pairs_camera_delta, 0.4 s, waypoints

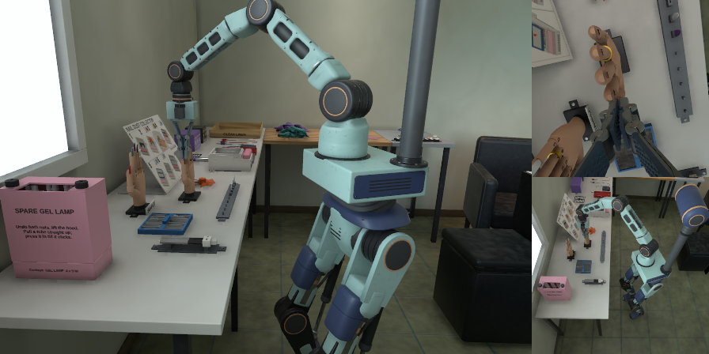R -289 -84 1345, -1 96 27, 100 2 -2, 0. Base. Camera 1255, 1 -96 -27

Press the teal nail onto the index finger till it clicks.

position x=+0 y=-1 z=+0 grip=+19 | base forward=+0 left=+0 turn_left=+0.0
